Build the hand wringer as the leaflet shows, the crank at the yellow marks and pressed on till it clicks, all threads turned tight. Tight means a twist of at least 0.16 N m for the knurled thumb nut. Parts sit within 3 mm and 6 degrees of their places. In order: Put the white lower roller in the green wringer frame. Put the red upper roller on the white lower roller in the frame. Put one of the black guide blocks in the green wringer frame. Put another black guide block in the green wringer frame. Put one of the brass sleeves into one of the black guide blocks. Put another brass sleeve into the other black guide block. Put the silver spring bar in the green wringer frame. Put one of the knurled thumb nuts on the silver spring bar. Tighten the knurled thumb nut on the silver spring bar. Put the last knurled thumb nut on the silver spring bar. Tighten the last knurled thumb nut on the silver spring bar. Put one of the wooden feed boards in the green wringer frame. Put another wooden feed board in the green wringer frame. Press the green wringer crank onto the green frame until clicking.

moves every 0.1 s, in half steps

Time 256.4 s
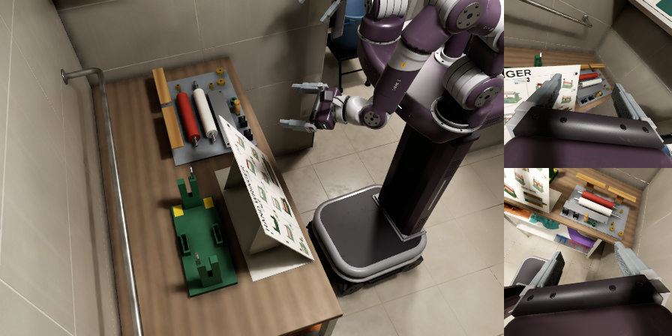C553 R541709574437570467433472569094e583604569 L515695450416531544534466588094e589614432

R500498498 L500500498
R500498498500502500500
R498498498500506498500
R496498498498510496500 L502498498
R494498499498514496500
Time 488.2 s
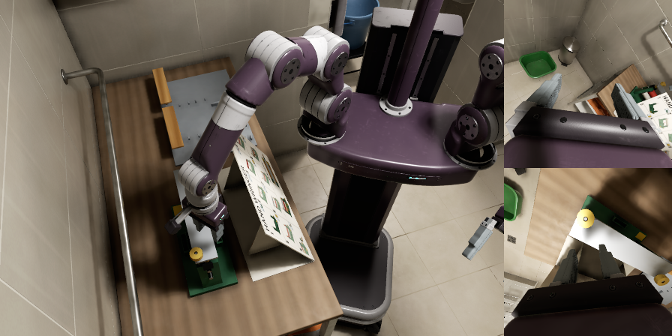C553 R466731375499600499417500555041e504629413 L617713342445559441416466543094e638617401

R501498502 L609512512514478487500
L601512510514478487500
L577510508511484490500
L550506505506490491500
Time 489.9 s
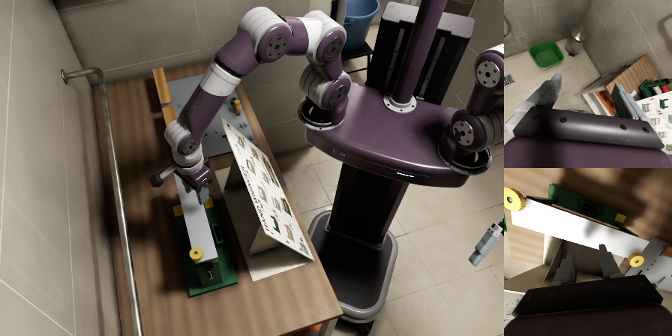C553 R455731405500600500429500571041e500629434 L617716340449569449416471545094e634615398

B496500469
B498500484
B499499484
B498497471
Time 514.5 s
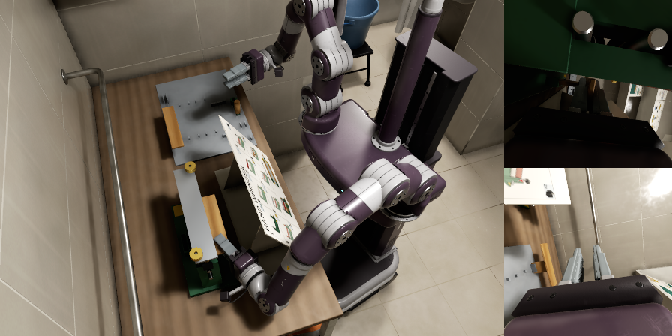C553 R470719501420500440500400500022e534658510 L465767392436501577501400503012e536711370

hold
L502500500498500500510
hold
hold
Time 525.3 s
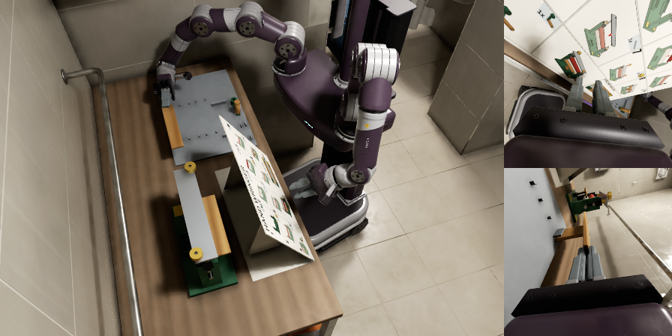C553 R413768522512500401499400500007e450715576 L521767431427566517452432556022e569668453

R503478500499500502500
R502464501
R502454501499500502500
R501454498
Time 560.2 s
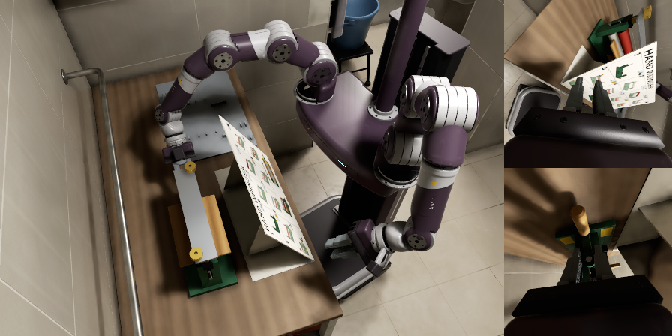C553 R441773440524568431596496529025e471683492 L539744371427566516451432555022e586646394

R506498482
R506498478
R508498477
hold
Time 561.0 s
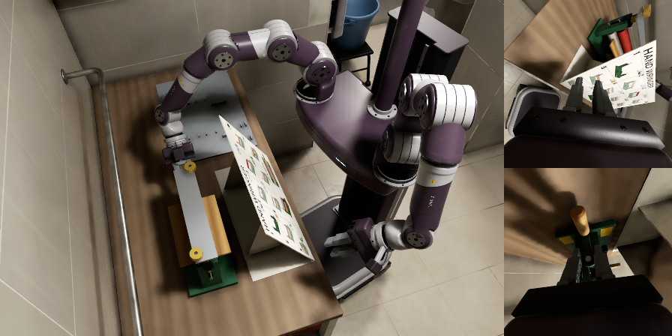C553 R441773440524569431595496529025e471682491 L539744372427566516451432555022e587646393

R500498500
R499498508
R497498512
hold
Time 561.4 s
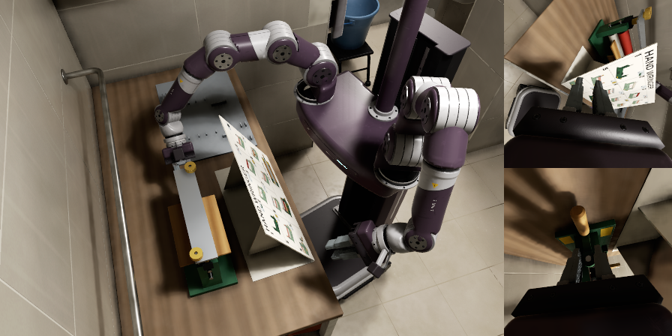C553 R441773440524568431595496530025e471683491 L539744370427566516451432555022e587646394

hold
hold
R497498512
R497498512500498500511
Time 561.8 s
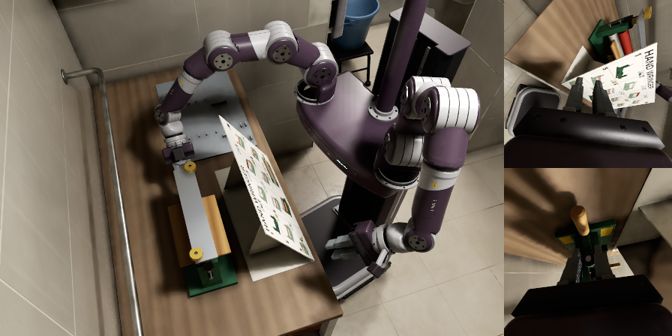C553 R441773440524568431595496530025e471683492 L539744370427566517451432555022e587646394

R499498508
R504496500498500500500
R507496495
hold
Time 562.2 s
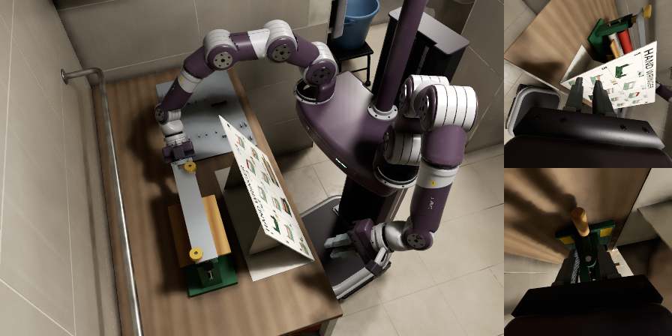C553 R441773440524568431595496530036e471683492 L539744371427566516451432555022e586646394

hold
hold
hold
hold
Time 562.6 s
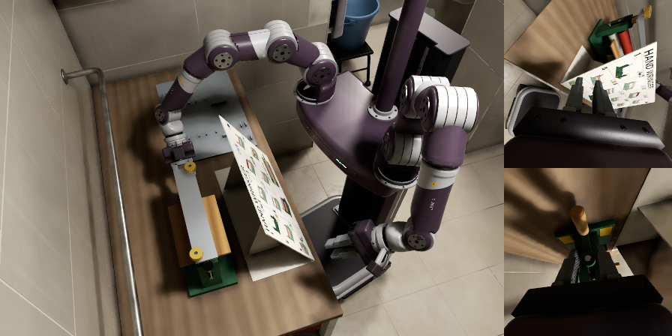C553 R441773440524568431595496530036e471683492 L539744371427566516451432555022e587646394

R497494512
R493488525
R490484535
R490482539
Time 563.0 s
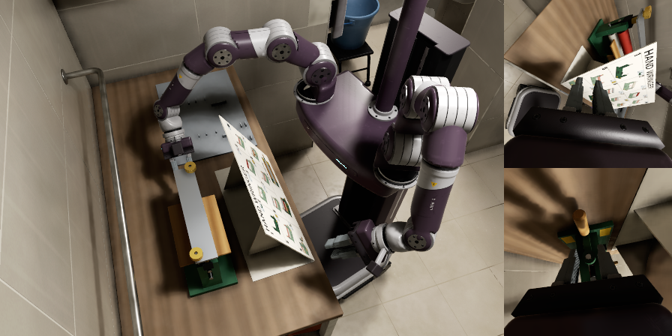C553 R439771444524568431595496530036e471682494 L539744371427566516451432555022e587646394

R494476536
R501470528
R512458519
R523444512
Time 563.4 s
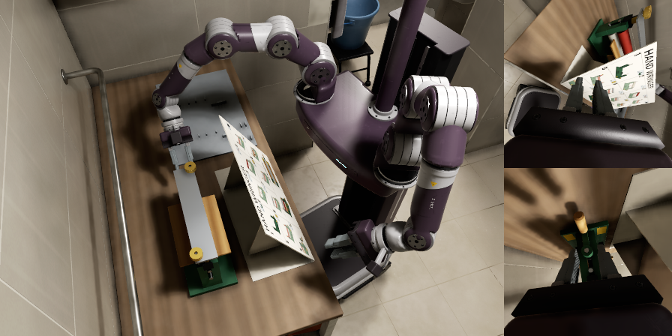C553 R439765450524568430595496530036e472676498 L539744371427566516451432555022e587646394

R533424511
R541408512
R545400513
R543406512
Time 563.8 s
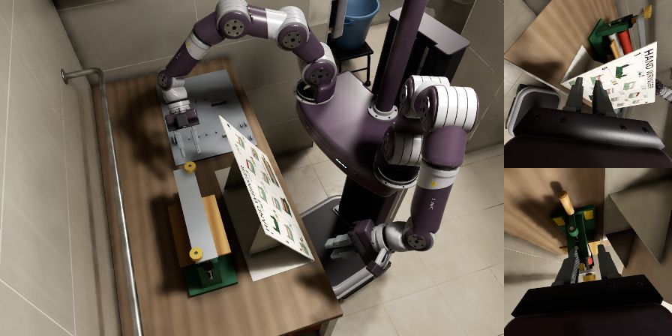C553 R447747453524568430596497529036e482661500 L539744371427566517451432555022e587646394

R533428509
R521452506
R510476503
hold
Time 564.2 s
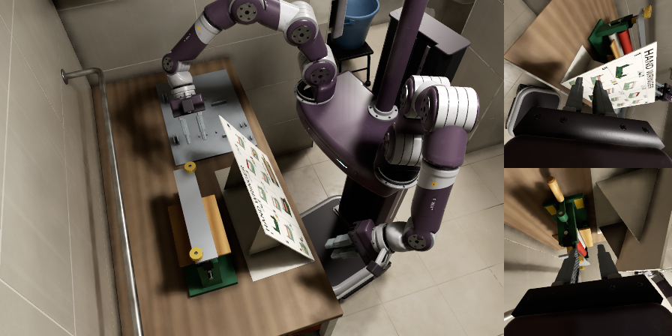C553 R452737454524568431595496529036e489653501 L539744371427566516451432555022e587646394

R502498500
hold
hold
hold
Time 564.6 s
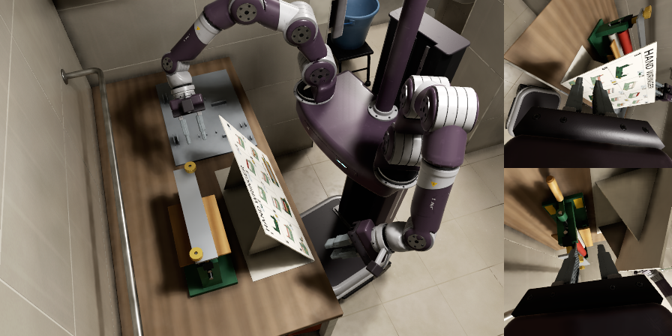C553 R452737454525568431595496530036e489653501 L539744371427566516451432555022e587646394

hold
hold
hold
hold
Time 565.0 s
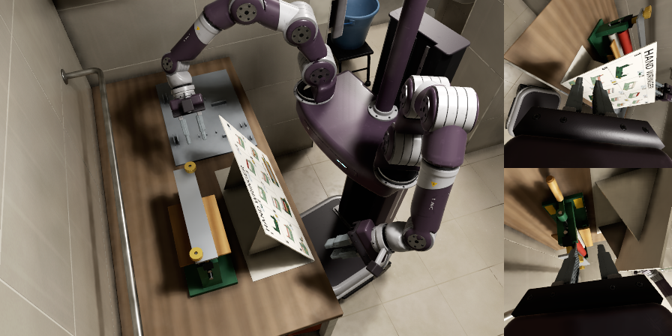C553 R452737454525568431595496530036e489653501 L539744371427566516451432555022e587646394

done
